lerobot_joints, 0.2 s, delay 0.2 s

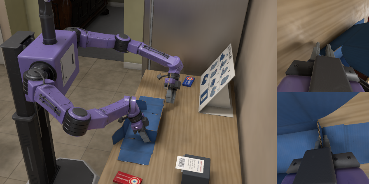R joints 80 43 78 106 -105 -81 100, 545 -151 19, 43 -5 -90, -5 -100 3, 7. L joints 79 26 88 46 -31 -85 -1, 645 143 58, -4 -59 -81, -57 -65 51, 24. Torso joints 732. Base. Camera 623 -1311 1031, -9 84 -54, 99 13 3
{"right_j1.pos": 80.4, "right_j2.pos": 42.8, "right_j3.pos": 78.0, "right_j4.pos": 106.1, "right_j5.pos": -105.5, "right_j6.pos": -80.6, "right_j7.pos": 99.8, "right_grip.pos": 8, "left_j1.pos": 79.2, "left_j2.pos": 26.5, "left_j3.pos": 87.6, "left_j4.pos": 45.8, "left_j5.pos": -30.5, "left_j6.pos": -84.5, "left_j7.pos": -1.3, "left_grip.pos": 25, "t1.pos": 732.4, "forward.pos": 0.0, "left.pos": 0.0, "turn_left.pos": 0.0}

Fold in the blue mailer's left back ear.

{"right_j1.pos": 79.7, "right_j2.pos": 41.5, "right_j3.pos": 77.2, "right_j4.pos": 104.6, "right_j5.pos": -106.3, "right_j6.pos": -81.0, "right_j7.pos": 100.1, "right_grip.pos": 0, "left_j1.pos": 76.2, "left_j2.pos": 34.0, "left_j3.pos": 88.1, "left_j4.pos": 61.1, "left_j5.pos": -39.5, "left_j6.pos": -75.6, "left_j7.pos": 5.1, "left_grip.pos": 25, "t1.pos": 735.7, "forward.pos": 0.0, "left.pos": 0.0, "turn_left.pos": 0.0}
